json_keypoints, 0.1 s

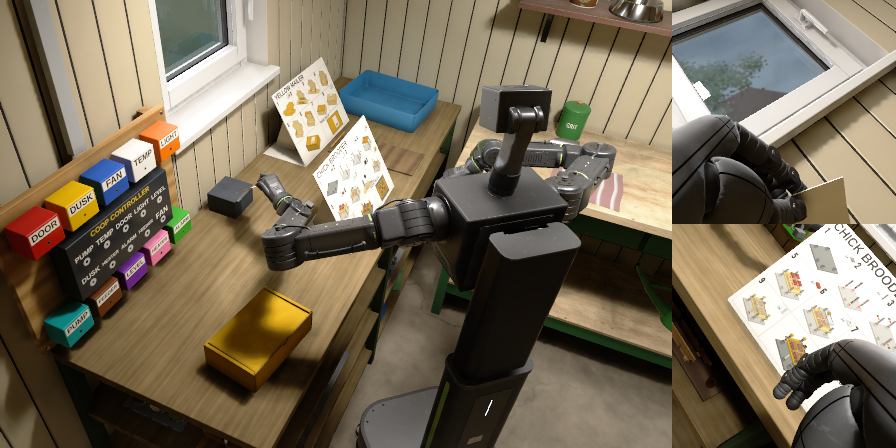R 421 -114 161, 3 8 -100, 35 93 9, 44, tips 13 11 104, 20 67 105, 5 68 105, -8 34 56, -18 33 50. L 584 453 187, 80 27 -53, -51 -17 -85, 0, tips 13 -34 104, 20 -43 105, 5 -45 105, -9 -34 50, -18 -34 45. Base. Camera -806 735 1210, 72 -28 -64, -31 -95 6
{"right": {"points": [417.6, -124.0, 280.8, 409.9, -143.8, 158.5, 432.0, -84.4, 164.0], "thumb": [12.5, 11.1, 104.4], "index": [19.6, 67.1, 105.0], "middle": [5.0, 67.6, 104.9], "ring": [-8.3, 33.6, 55.7], "little": [-17.9, 32.9, 50.2]}, "left": {"points": [488.4, 420.6, 250.7, 579.4, 451.5, 178.1, 589.5, 454.9, 195.0], "thumb": [12.9, -34.1, 104.4], "index": [20.3, -43.1, 105.1], "middle": [5.4, -44.7, 105.1], "ring": [-8.6, -34.3, 50.1], "little": [-17.8, -34.0, 45.2]}, "base": [0.0, 0.0, 0.000]}

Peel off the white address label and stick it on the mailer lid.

{"right": {"points": [417.8, -124.1, 280.7, 410.0, -144.1, 158.4, 432.2, -84.4, 164.0], "thumb": [12.7, 11.4, 104.4], "index": [19.9, 66.4, 105.0], "middle": [5.0, 67.8, 105.0], "ring": [-8.4, 33.6, 55.9], "little": [-18.1, 32.9, 49.9]}, "left": {"points": [432.9, 400.6, 256.7, 524.7, 426.2, 183.1, 535.3, 429.3, 200.2], "thumb": [13.6, -38.8, 102.9], "index": [19.3, -39.7, 103.7], "middle": [5.1, -42.5, 103.6], "ring": [-8.8, -34.6, 50.0], "little": [-17.3, -33.9, 45.0]}}
